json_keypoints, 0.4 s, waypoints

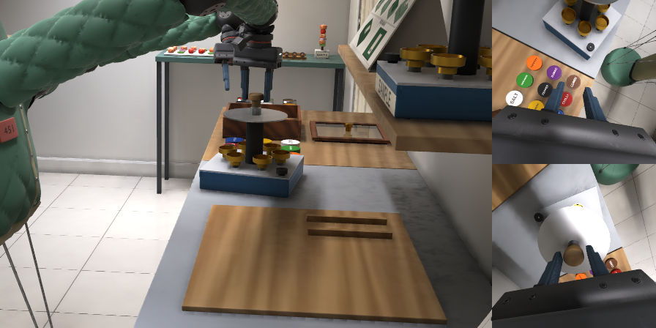R 641 327 221, -1 -1 -100, -96 29 1, 46. L 571 599 197, 12 -47 -88, -97 -25 1, 37. Base. Camera 712 -1442 547, -5 96 -27, 100 6 3
{"right": {"points": [641.8, 328.2, 341.2, 672.2, 317.2, 221.0, 609.3, 336.5, 221.4]}, "left": {"points": [557.1, 655.3, 302.7, 543.6, 592.2, 197.6, 598.4, 606.5, 197.2]}, "base": [0.0, 0.0, 0.000]}

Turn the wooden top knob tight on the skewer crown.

{"right": {"points": [641.9, 327.7, 341.0, 669.1, 343.9, 220.7, 613.5, 308.8, 221.3]}, "left": {"points": [557.2, 655.1, 302.8, 543.6, 592.1, 197.7, 598.5, 606.4, 197.3]}}
